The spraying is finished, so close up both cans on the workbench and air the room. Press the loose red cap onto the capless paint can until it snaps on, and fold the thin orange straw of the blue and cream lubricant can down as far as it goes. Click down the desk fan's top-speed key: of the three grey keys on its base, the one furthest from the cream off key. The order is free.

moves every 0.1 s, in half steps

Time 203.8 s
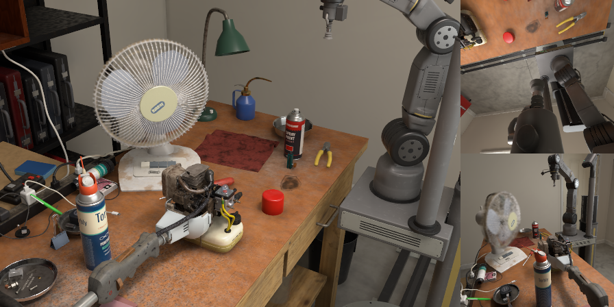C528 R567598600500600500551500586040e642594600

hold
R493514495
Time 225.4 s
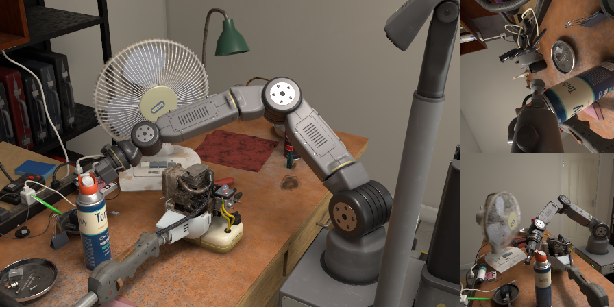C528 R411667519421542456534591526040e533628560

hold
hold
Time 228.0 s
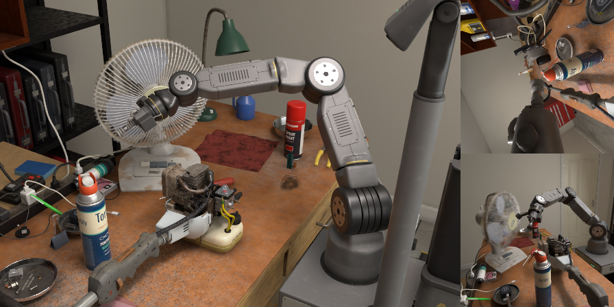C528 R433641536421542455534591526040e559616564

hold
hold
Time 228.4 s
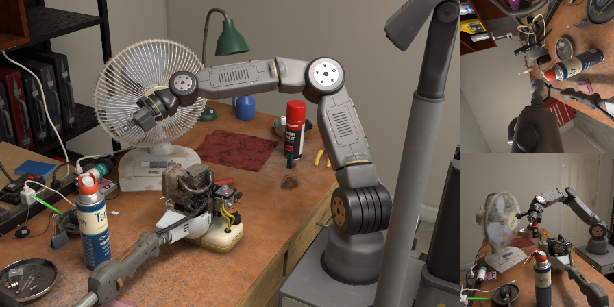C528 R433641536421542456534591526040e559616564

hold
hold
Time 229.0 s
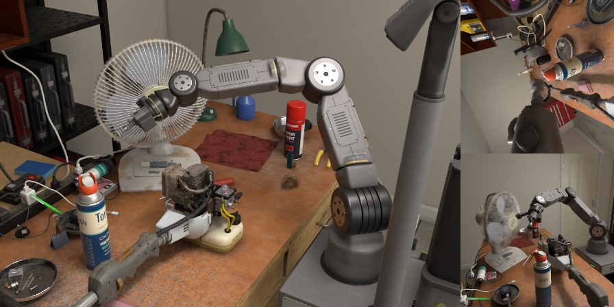C528 R433641536421542456534591526040e559616564

hold
hold
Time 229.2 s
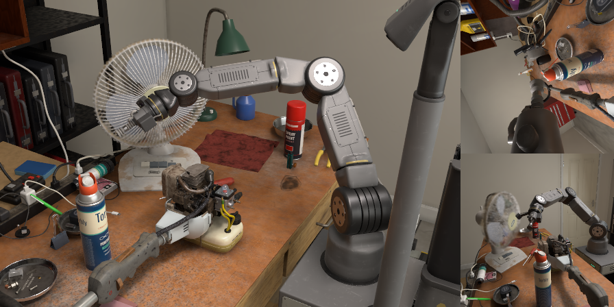C528 R433641536421542456534591526040e559616564

hold
hold
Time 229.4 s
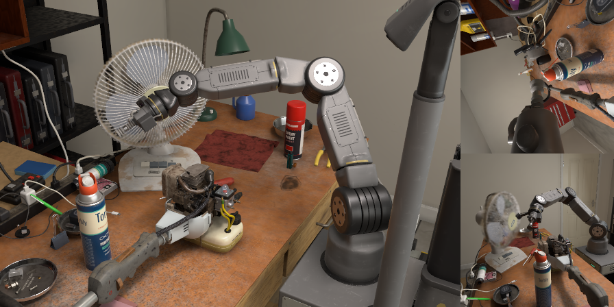C528 R433641536421542456534591526040e559616564

hold
hold
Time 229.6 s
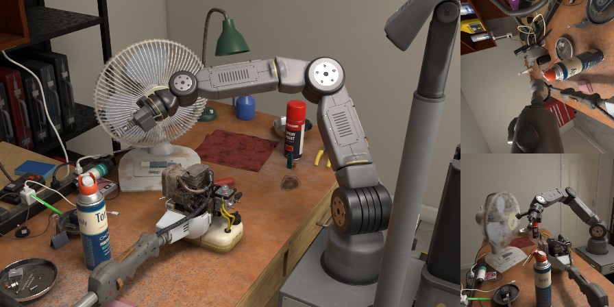C528 R433641536421542456534591526040e559616564

hold
hold
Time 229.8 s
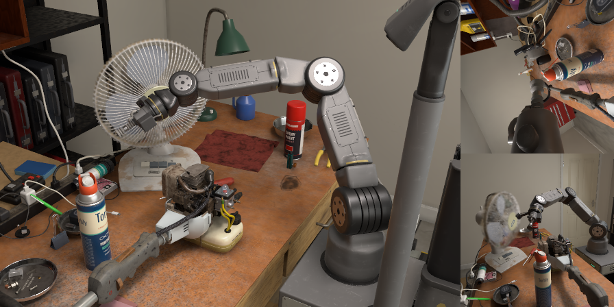C528 R433641536421542456534591526040e559616564

hold
hold
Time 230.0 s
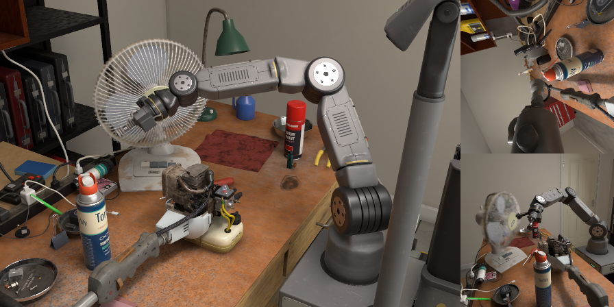C528 R433641536421542456534591526040e559616564

hold
hold
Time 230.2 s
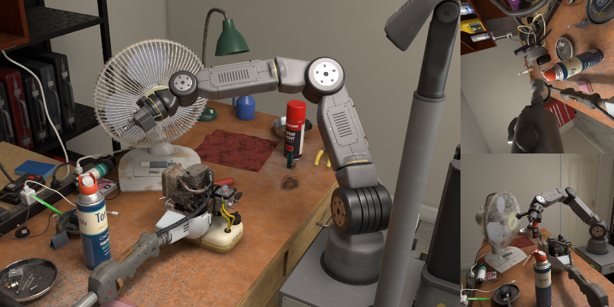C528 R433641536421542456534591526040e559616564

hold
hold
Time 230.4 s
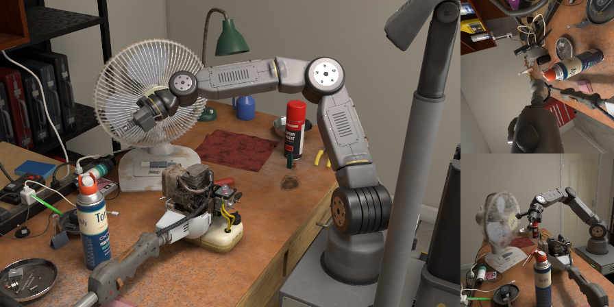C528 R433641536421542456534591526040e559616564

hold
hold
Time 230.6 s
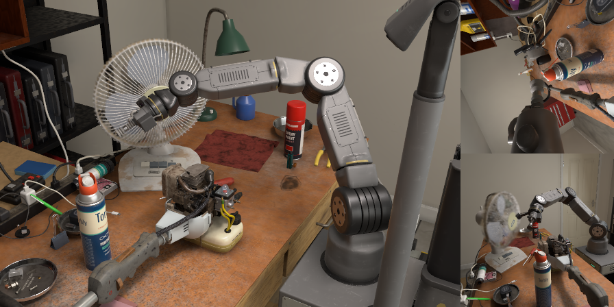C528 R433641536421542456534591526040e559616564

hold
hold
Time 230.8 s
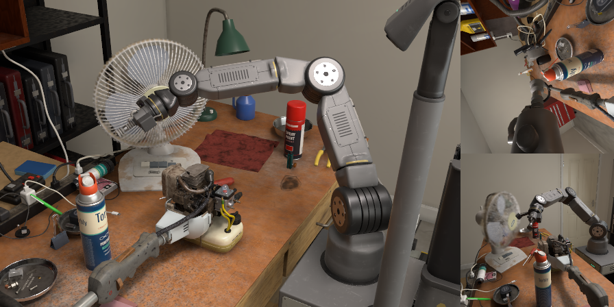C528 R433641536421542456534591526040e559616564

hold
hold
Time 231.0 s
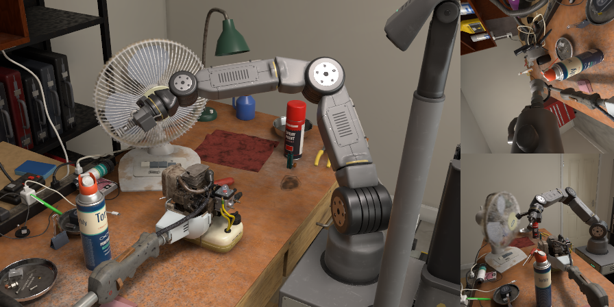C528 R433641536421542455534591526040e559616564

hold
hold
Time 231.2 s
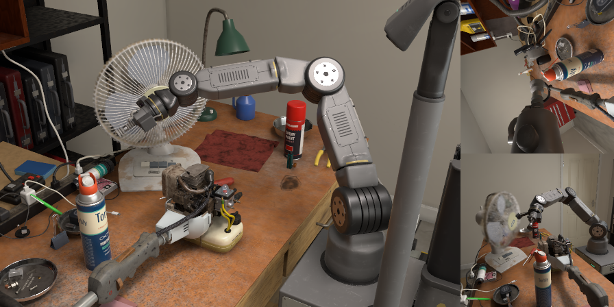C528 R433641536421542456534591526040e559616564

hold
hold
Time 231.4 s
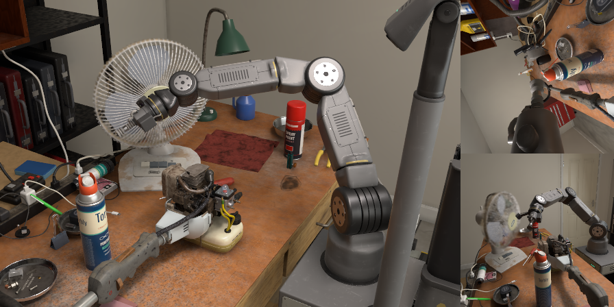C528 R433641536421542456534591526040e559616564

hold
hold
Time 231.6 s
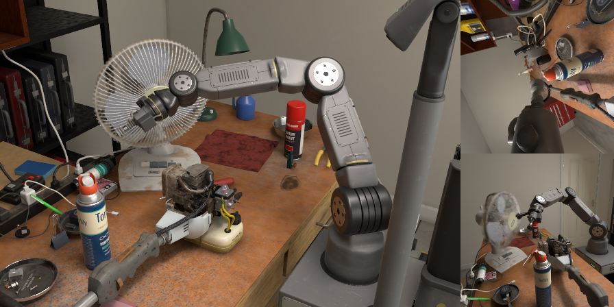C528 R433641536421542456534591526040e559616564

hold
hold
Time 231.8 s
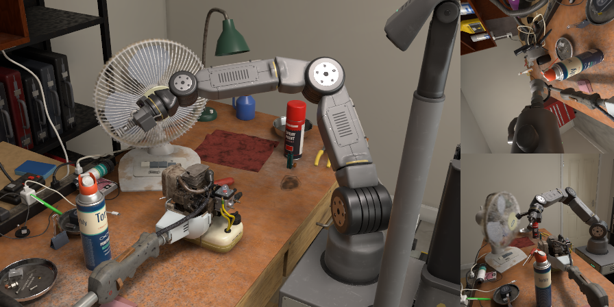C528 R433641536421542456534591526040e559616564

done
